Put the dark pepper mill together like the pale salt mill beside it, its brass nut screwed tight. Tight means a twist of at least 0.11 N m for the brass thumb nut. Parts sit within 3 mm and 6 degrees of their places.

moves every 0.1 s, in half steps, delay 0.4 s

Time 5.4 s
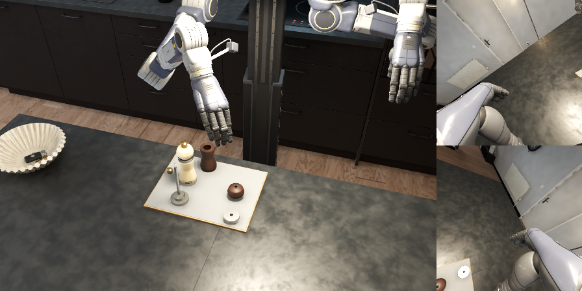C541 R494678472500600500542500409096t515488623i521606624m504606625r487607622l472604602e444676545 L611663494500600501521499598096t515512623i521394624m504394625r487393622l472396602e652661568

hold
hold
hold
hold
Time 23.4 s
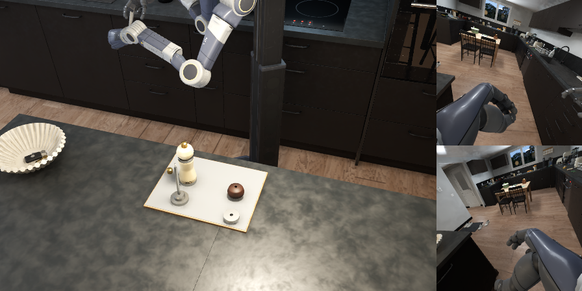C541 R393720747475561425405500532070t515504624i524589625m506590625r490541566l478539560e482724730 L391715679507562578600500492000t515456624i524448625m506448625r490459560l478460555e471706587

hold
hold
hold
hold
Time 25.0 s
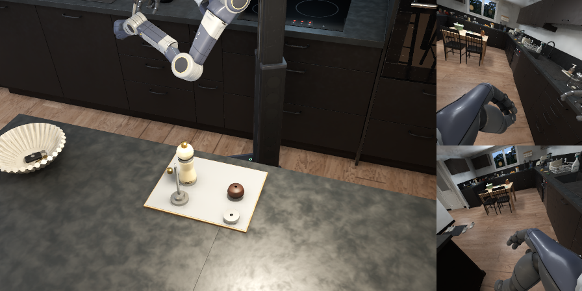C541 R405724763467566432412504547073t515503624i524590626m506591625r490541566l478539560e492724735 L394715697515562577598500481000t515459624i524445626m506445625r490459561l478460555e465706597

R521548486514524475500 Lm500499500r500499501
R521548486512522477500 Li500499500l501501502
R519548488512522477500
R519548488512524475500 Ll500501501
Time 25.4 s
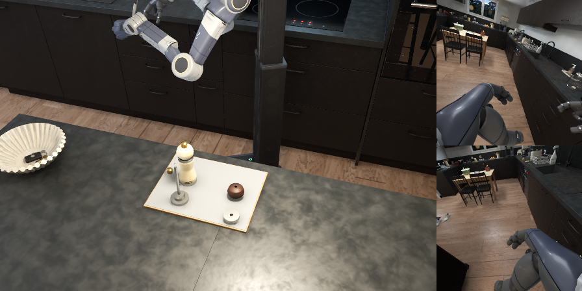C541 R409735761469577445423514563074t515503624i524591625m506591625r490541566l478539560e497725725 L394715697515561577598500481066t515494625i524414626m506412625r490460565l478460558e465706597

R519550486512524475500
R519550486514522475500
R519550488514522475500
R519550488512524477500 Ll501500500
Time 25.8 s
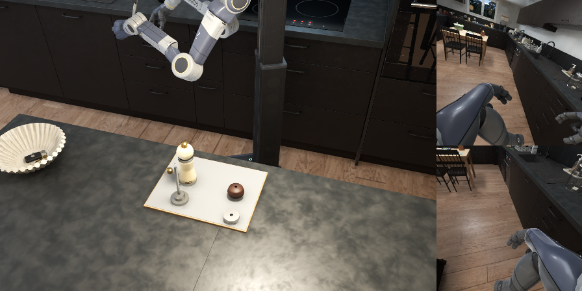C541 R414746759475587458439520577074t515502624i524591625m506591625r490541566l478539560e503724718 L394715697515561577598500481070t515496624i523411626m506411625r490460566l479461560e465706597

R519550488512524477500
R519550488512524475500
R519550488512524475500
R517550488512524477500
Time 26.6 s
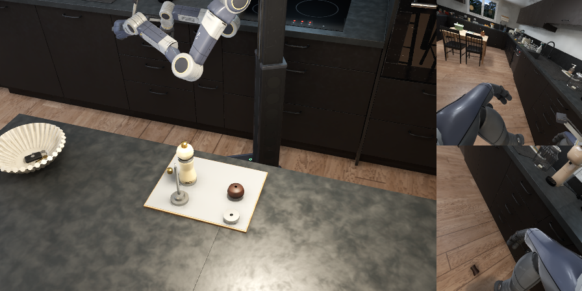C541 R423770754500598481479518596074t515502624i524591625m506591625r490541566l478539560e505724720 L394715697515561577598500481070t515496624i524411626m506411625r490460566l479461560e465706597

R517550490512522477500
R515544491510520479500
R513534491508518483500e449492533
R509518495505510490500e468494521
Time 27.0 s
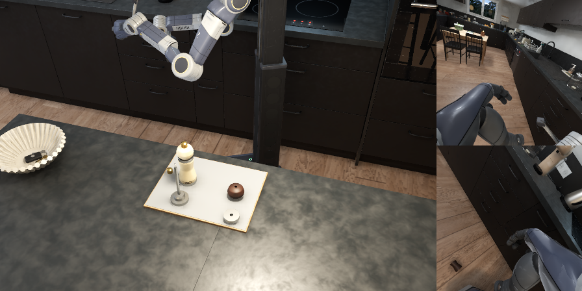C541 R427781751515598490500510599074t515502624i524591625m506591625r490541566l478539560e498725728 L394715697515561577598500481070t515496624i524411626m506411625r490460566l479461560e465706597

hold
hold
hold
hold
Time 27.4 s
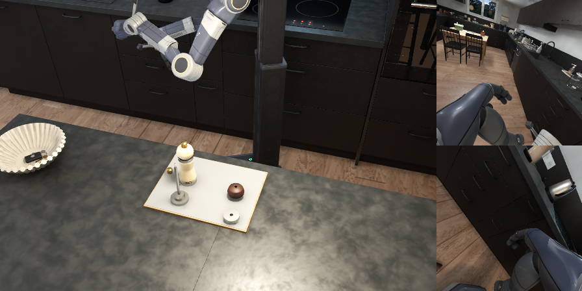C541 R430791749529595495516501599074t515502624i524591625m506591625r490541566l478539560e487724736 L394715697515561577598500481070t515496624i524411626m506411625r490460566l479461560e465706597

hold
R502500500 L502500500
R502504500e498506502 L502504500e498506500
R502512500e498514502 L504512500e498512500
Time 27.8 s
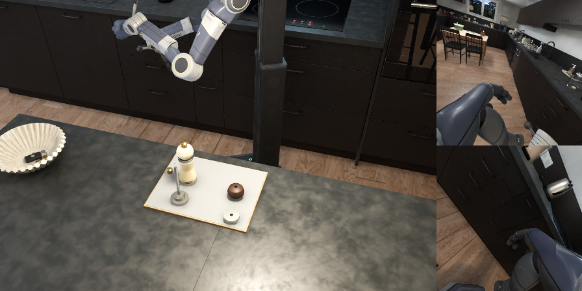C541 R431792749531595495517500598074t515502624i524591625m506591625r490541566l478539560e486724736 L394715697515561577598500481070t515496624i524411626m506411625r490460566l479461560e465706597

R502518498e498520502 L504518498e498518500
R502522498e498524502 L502522498e498524500
R502528500e498530502 L502528500e498530502
R502536500e498536502 L502536500e498536502
R502542500e496540502 L502542498e500540500
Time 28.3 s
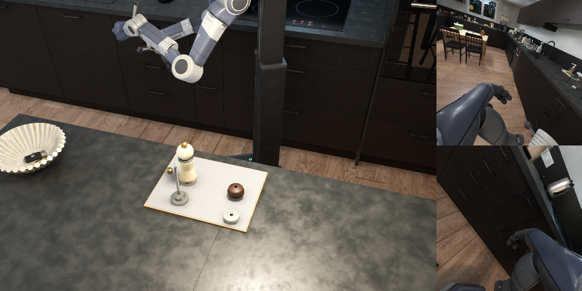C541 R431794749531595495517500599074t515502624i524591625m506591625r490541566l478539560e486725736 L394717697515561577598500481070t515496624i524411626m506411625r490460566l479461560e465707597

R502546500e496540502 L502546498e502542500
R502548498e494540501 L504548500e502542502
R502544498e496540502 L504544500e502542502
R502538500e498540502 L502538498e498540500
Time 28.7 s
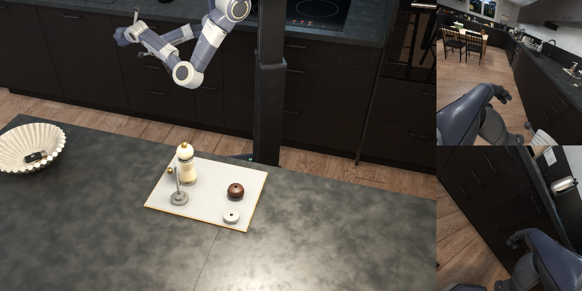C541 R431802749531595495517500599074t515502624i524591625m506591625r490541566l478539560e486732737 L394724697515562577598500481070t515496624i524411626m506411625r490460566l479461560e465714597

R502540500e498540502 L502538500e498540500
R502540500e498540500 L502540500e498540500
R502540500e498540500 L502540500e500540500
R502536498e498540502 L502536498e498538500
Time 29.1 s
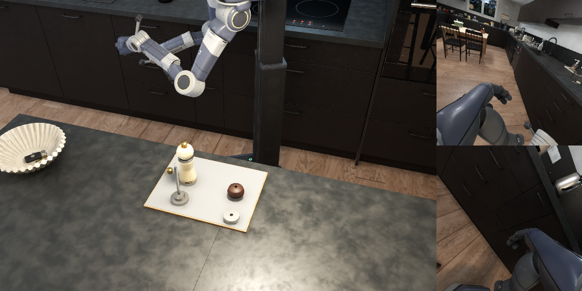C541 R431812749531595495517500599074t515502624i524591625m506591625r490541566l478539560e485741737 L394735697515561577598500481070t515496624i524411626m506411625r490460566l479461560e466724597

R502538498e498540502 L502538498e498540500
R502540500e496540502 L502540498e500540500
R502540500e498540500 L502538500e500540500
R502536500e498540500 L502536500e498538500
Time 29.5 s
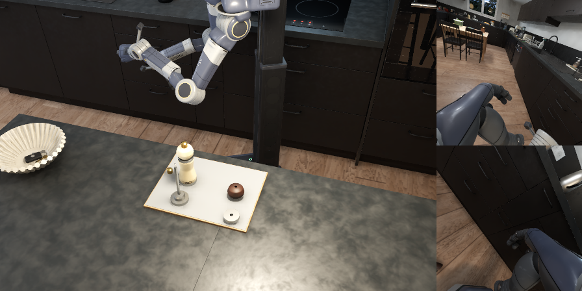C541 R431822749531595495517500599074t515502624i524591625m506591625r490541566l478539560e485750737 L394744697515561578598500481070t515496624i524411626m506411625r490460566l479461560e466733597

R502540500e498540502 L502540500e498540500
R502540500e498540502 L504540500e498540500
R502538500e498540500 L504538500e498540500
R502540498e496540500 L502540498e500540500
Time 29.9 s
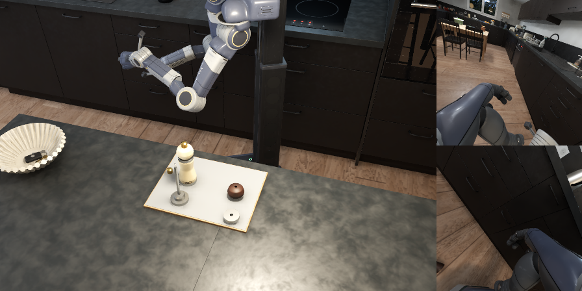C541 R431831749531595495517500599074t515502624i524591625m506591625r490541566l478539560e485759737 L394753697515561578598500481070t515496624i524411626m506411625r490460566l479461560e466742597

R502540498e496540502 L502540498e500540500
R500538500e498540502 L502538500e498540500
R500536500e498540500 L502536500e498538500
R502536500e498540500 L502536500e498538500
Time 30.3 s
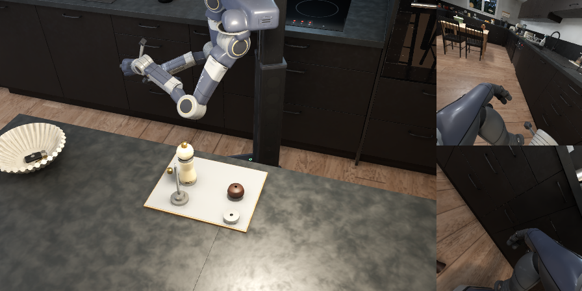C541 R431840749531595495517500599074t515502624i524591625m506591625r490541566l478539560e485768737 L394762697515561577598500481070t515496624i524411626m506411625r490460566l479461560e466751597

R502540500e498540502 L502540498e500540500
R502540500e498540502 L502540498e500540500
R502540500e498540502 L502540500e500540500
R502538500e498540500 L502538500e498540500
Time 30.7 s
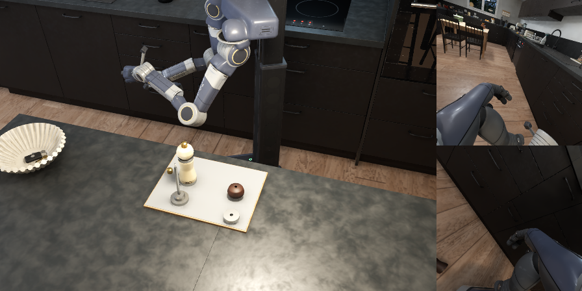C541 R431848749531595495517500599074t515502624i524591625m506591625r490541566l478539560e485777737 L394771697515561577598500481070t515496624i524411626m506411625r490460566l479461560e466760597

R502538500e498540500 L502538500e498540500
R502540498e498540502 L502540500e500540500
R502540498e496540502 L502540500e500540500
R500536500e498540500 L502536498e498538500
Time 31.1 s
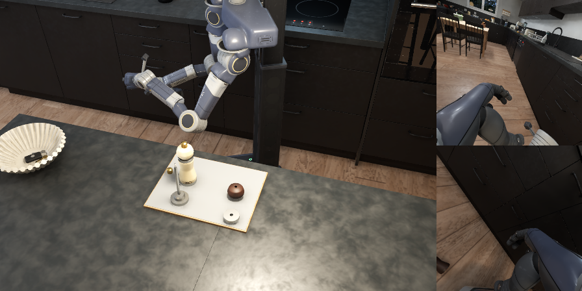C541 R431858749531595495517500599074t515502624i524591625m506591625r490541566l478539560e485786737 L394780697515561578598500481070t515496624i524411626m506411625r490460566l479461560e466769597

R500538500e498540500 L502538498e500540500
R502540500e498540502 L502538500e500540500
R502540500e498540502 L502540500e498540500
R500538500e498540500 L502538500e498540500
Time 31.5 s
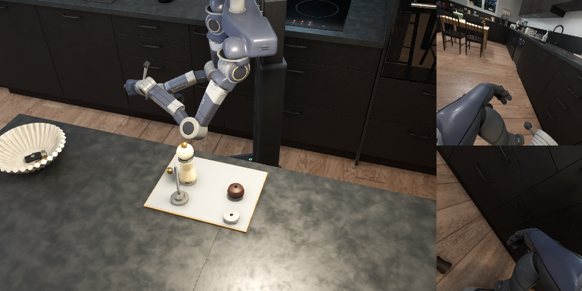C541 R431867749531595495517500598074t515502624i524591625m506591625r490541566l478539560e485796737 L394789697515561577598500481070t515496624i524411626m506411625r490460566l479461560e466778597

R500538500e498540500 L502540498e500540500
R502538500e498540502 L502538500e500540500
R502538500e498540502 L502538500e498540500
R502538500e498540500 L502538500e498540500
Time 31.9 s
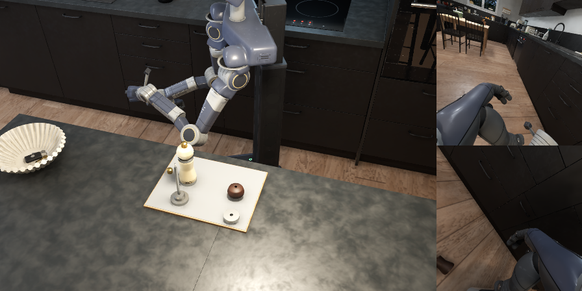C541 R431876749531595495517500598074t515502624i524591625m506591625r490541566l478539560e485805737 L394798697515561577598500481070t515496624i524411626m506411625r490460566l479461560e465787597

R502536498e500540500 L502534498e498538500
R502530498e500540500 L502528498e496536500
R502522500e500534500 L502522500e494530499
R500516500e500522500 L502518500e496520500
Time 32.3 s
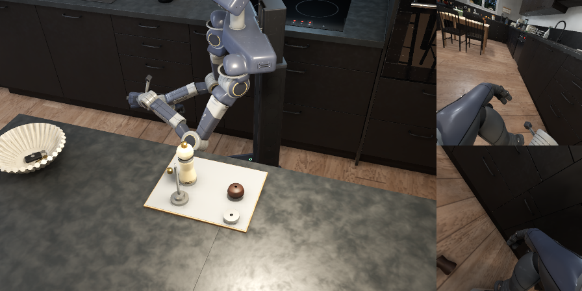C541 R431885750531595495517500598074t515502624i524591625m506591625r490541566l478539560e485814737 L394807697515561577598500481070t515496624i524411626m506411625r490460566l479461560e465796597

R500510500e498510502 L502512500e500510500
R502506500e498502502
R502502500
hold
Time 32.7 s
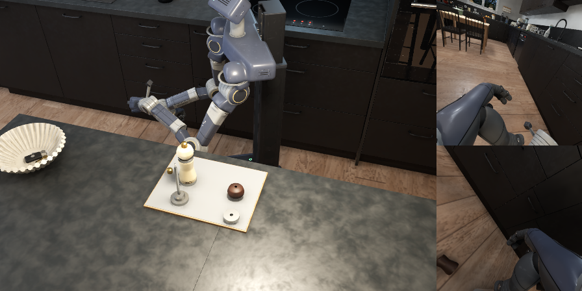C541 R431891749531595495517500598074t515502624i524591625m506591625r490541566l478539560e486822737 L394813697515561578598500481070t515496624i524411626m506411625r490460566l479461560e465804597

hold
R500502500 L502502498
R500506500e498506500 L502506498e500506500
R502512500e498514500 L500512500e498514500
R502520500e500522502 L500520500e498520500
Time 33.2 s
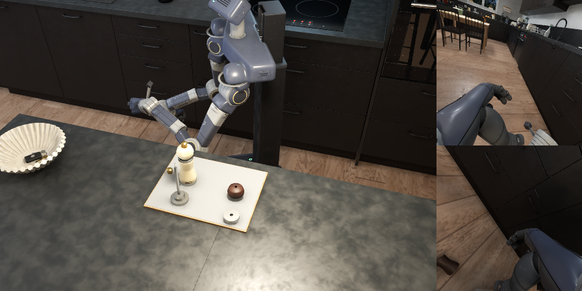C541 R431892749531595495517500599074t515502624i524591625m506591625r490541566l478539560e486824737 L394814697515561577598500481070t515496624i524411626m506411625r490460566l479461560e465806597

R500526500e498528502 L502526500e498528500
R500532500e498534500 L502532500e500534500
R502538500e498538500 L502538500e500538500
R502546498e498540502 L502544498e502542500
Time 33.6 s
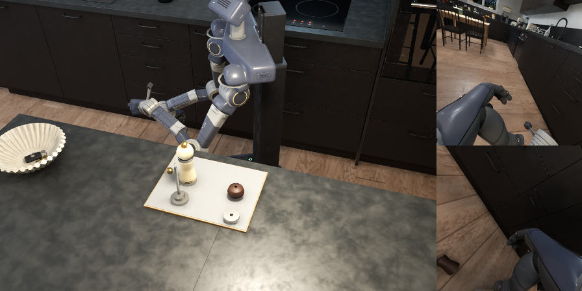C541 R431894749531595495517500599074t515502624i524591625m506591625r490541566l478539560e486825737 L394817697515561577598500481070t515496624i524411626m506411625r490460566l479461560e465807597

R502552500e496540502 L502552498e504546502
R500544500e496540502 L502546500e502542502
R500540500e498540502 L502540500e500540502
R500538500e498540500 L502536500e498540500
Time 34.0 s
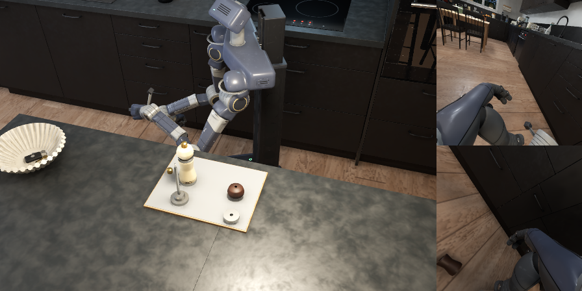C541 R431902749531595495517500599074t515502624i524591625m506591625r490541566l478539560e486832737 L394825697515561577598500481070t515496624i524411626m506411625r490460566l479461560e465814597

R502538500e500540500 L502538500e498540500
R502538498e500540500 L500538500e498540500
R502540500e498540500 L500540500e500540500
R500538500e498540500 L502538500e500540500
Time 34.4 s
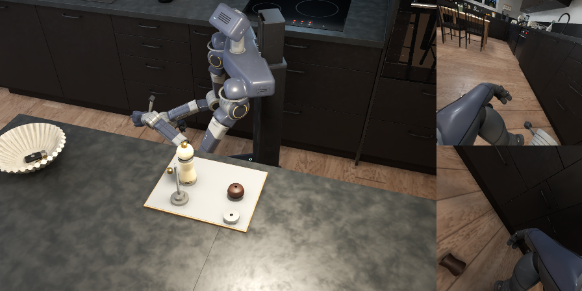C541 R431913749531595495517500598074t515502624i524591625m506591625r490541566l478539560e485842737 L394835697515561577598500481070t515496624i524411626m506411625r490460566l479461560e466824597

R500540500e498540502 L502540498e500540500
R500538500e498540502 L502538498e500540500
R502538500e500540500 L502536500e498538500
R502540500e498540500 L502540500e500540500
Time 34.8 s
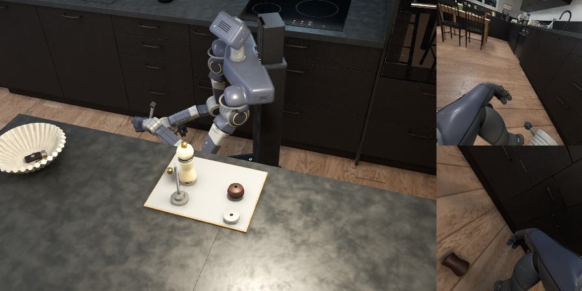C541 R431922749531595495517500598074t515502624i524591625m506591625r490541566l478539560e485851737 L394844697515561577598500481070t515496624i524411626m506411625r490460566l479461560e465833597

R502540500e498540500 L500540500e500540500
R500536500e498540502 L500538500e498540500
R500540498e498540502 L502538500e500540500
R500540500e498540500 L502540500e500540500
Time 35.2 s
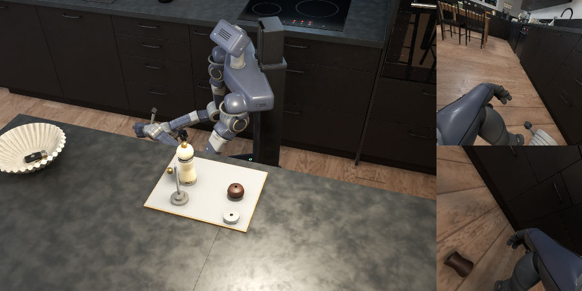C541 R431931749531595495517500599074t515502624i524591625m506591625r490541566l478539560e485860737 L394853697515561578598500481070t515496624i524411626m506411625r490460566l479461560e465842597

R500536500e500540500 L502538498e500540500
R500538500e500540500 L502538498e500540500
R502540500e500540500 L500538500e498540500
R502540500e500540500 L500540500e498540500
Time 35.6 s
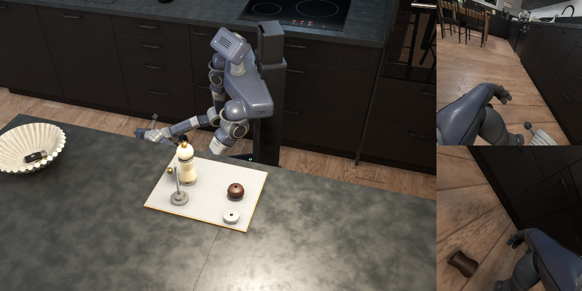C541 R431940749531595495517500599074t515502624i524591625m506591625r490541566l478539560e485869737 L394863697515561577598500481070t515496624i524411626m506411625r490460566l479461560e465851597

R500540500e498540502 L502540500e500540500
R500540500e498540502 L502540500e500540500
R500540500e500540500 L502538500e500540500
R500538500e500540500 L500538500e500540500
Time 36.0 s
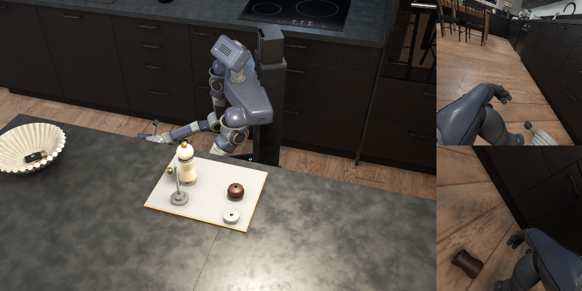C541 R431949749531595495517500599074t515502624i524591625m506591625r490541566l478539560e485878737 L394871697515561577598500481070t515496624i524411626m506411625r490460566l479461560e465860597

R502538498e500540500 L500540500e500540500
R502536500e500540500 L502538500e500540500
R500538500e498540500 L502538500e500540500
R500540500e498540502 L500538498e500540500
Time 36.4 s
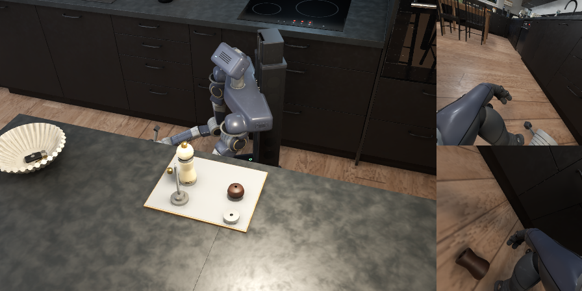C541 R431958749531595495517500599074t515502624i524591625m506591625r490541566l478539560e485887737 L394881697515561578598500481070t515496624i524411626m506411625r490460566l479461560e465869597

R500540500e498540502 L500540498e500540500
R500538500e500540500 L502538500e500540500
R500536500e500540500 L502534500e498538500
R502530500e502540500 L502528500e496536500
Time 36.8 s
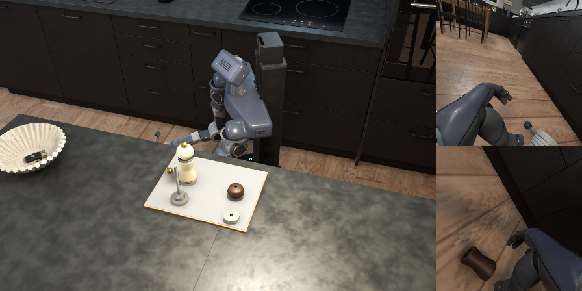C541 R431967749531595495517500599074t515502624i524591625m506591625r490541566l478539560e485896737 L394890697515561577598500481070t515496624i524411626m506411625r490460566l479461560e465878597

R502522500e502534500 L500522500e494530499
R500514500e500522500 L500514500e496518500
R500506500e498508500 L502508500
R500502500 L502502500
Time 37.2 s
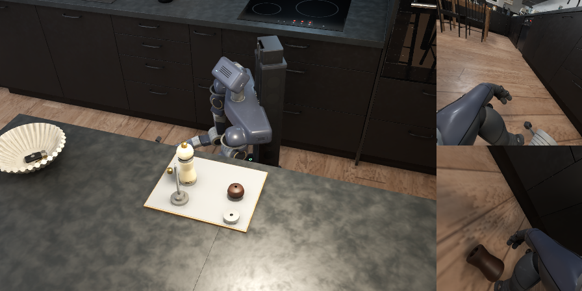C541 R431975749531595495517500599074t515502624i524591625m506591625r490541566l478539560e485905737 L394898697515561578598500481070t515496624i524411626m506411625r490460566l479461560e465887597

hold
hold
hold
R500518502
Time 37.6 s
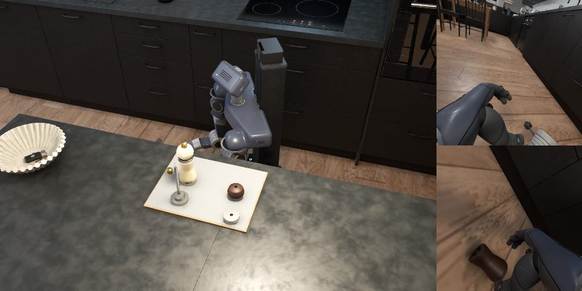C541 R431978749531595495517500598074t515502624i524591625m506591625r490541566l478539560e486910737 L394901697515561578598500481070t515496624i524411626m506411625r490460566l479461560e465892597

R500538502500502500500
R500548504
R497550506500502502500
R498548504
R498542504t500505500i500496500m500496500
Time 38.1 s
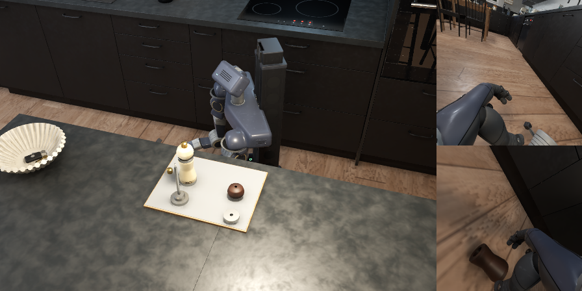C541 R431980750531595495517500599074t515502624i524591625m506591625r490541566l478539560e485910737 L394901697515561577598500481070t515496624i524411626m506411625r490460566l479461560e465892597

R500536502t500506500m500495500
R498528500t500506500i500495500m500495500
R500514500t500505500i500495500m500495500
R500502500t500504500i500495500m500495500
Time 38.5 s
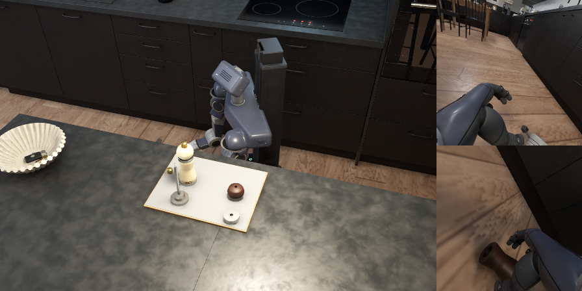C541 R431991750530595494519500598074t515502624i524591625m506591625r490541566l478539560e480909738 L394901697515561577598500481070t515496624i524411626m506411625r490460566l479461560e465892597

Rt500507500i500497500r500500499l500500499
Rt500503500i500497500m500497500r500499500l501500500
Rt500504500i500495500m500495500
Rt500504500m500495500
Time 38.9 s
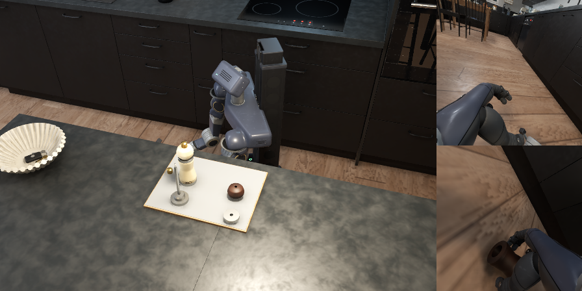C541 R430997751530595494519500598062t515509624i524586625m506586625r490541566l478539560e476908738 L394901697515561577598500481070t515496624i524411626m506411625r490460566l479461560e465892597

Ri500495500m500495500
Rt500504500i500495500m500495500
Rt500504500i500495500m500495500
Rt500501500i500499500m500499500
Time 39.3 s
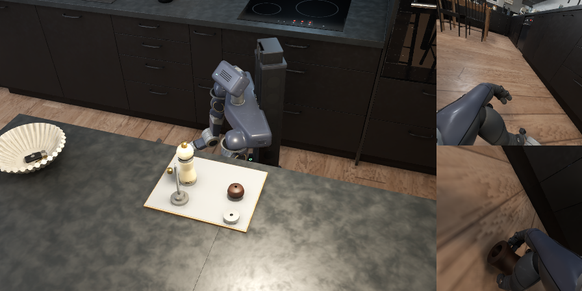C541 R430997751530595494519500598052t515514624i524581625m506581625r490540566l479539560e476908738 L394901697515561577598500481070t515496624i524411626m506411625r490460566l479461560e465892597

Rt501514498i499494499m500495498r500501498l500500499
Rt502527493i499488497m500489496r500500497l500500497
Rt503534490i498483496m500484495
R500496500r500500497l501500497
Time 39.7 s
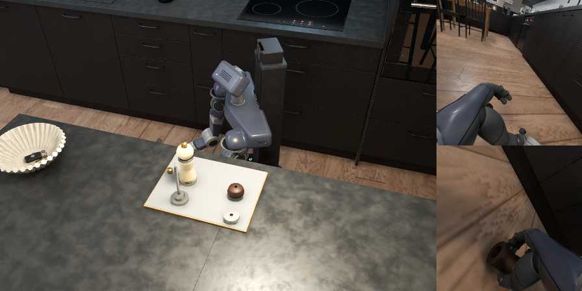C541 R430997751530595494519500598044t515516624i524576626m506576626r490540566l479539560e476908738 L394901697515561577598500481070t515496624i524411626m506411625r490460566l479461560e465892597

R500476500t503533490i498481496m499482495r500500497l501501497
R500456500r500500497
R500448502t502533490r500500497l500500498
R502452500i499482496m500484494r500500497l500500498
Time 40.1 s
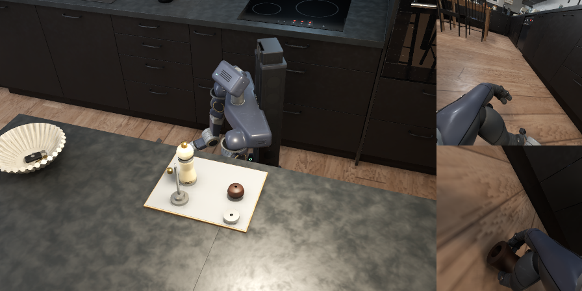C541 R430997751530595494519500598041t516519624i524575625m506575625r490540564l479539557e476908738 L394901697515561577598500481070t515496624i524411626m506411625r490460566l479461560e465892597

R502472500
hold
R500498500t502534489r499501498l500501498
hold
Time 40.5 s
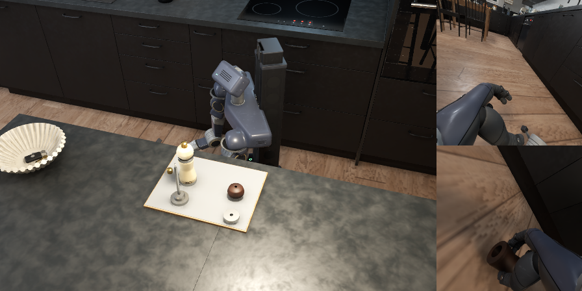C541 R430989751530595494519500598041t516519624i523575625m506574625r491540560l479540554e481909738 L394901697515561577598500481070t515496624i524411626m506411625r490460566l479461560e465892597

hold
Rt503534489r500502499l500501499
R500500500
R498500500
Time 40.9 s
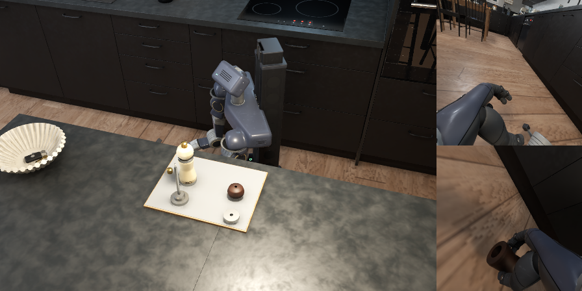C541 R430986751530595494519500598041t515519624i524575625m507574625r491540558l479540553e483909737 L394901697515561577598500481070t515496624i524411626m506411625r490460566l479461560e465892597

hold
hold
hold
R498480502493494507500
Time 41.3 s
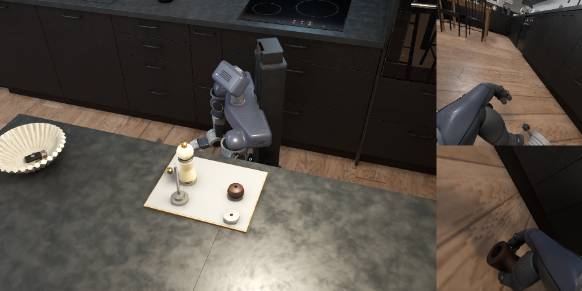C541 R430986751530595494519500598041t515519624i524575625m507574625r490542556l478542551e482909737 L394901697515561577598500481070t515496624i524411626m506411625r490460566l479461560e465892597

R496460502489486515500
R496446502486482519500
R494442503484480523500
R491440505484480525500
R491442505484480523500
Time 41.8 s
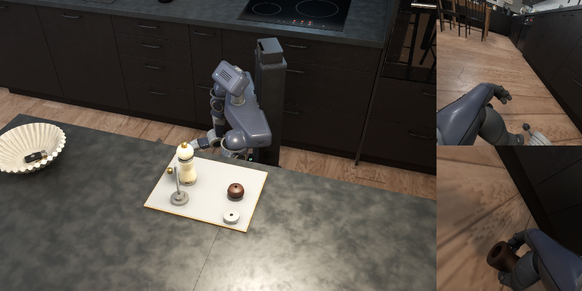C541 R430985751528596493517503599041t515519624i524575625m507574625r490542556l478542551e485910737 L394901697515561577598500481070t515496624i524411626m506411625r490460566l479461560e465892597

R489444505484478523500
R489446505484478523500
R490446503484480523500
R488446503484480525500
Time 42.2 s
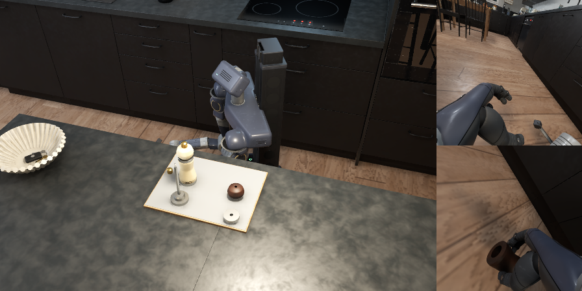C541 R428972751514598484501516599041t515519624i524575625m507575625r490542556l478542551e499911727 L394901697515561578598500481070t515496624i524411626m506411625r490460566l479461560e465892597

R485448505484480525500
R485450507484478523500
R485450507484478523500
R484450504484480525500
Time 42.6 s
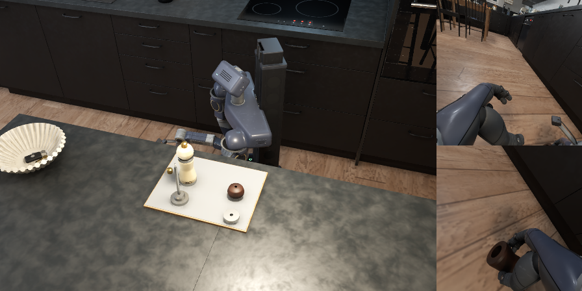C541 R425960752500596472481527594041t515519624i524575625m507575625r490542556l478542551e505910719 L394901697515561578598500481070t515496624i524411626m506411625r490460566l479461560e465892597

R484452504484480525500
R483452506484478523500
R483452506482478522500t504534489m499483494r500501499
R481454506482480524500
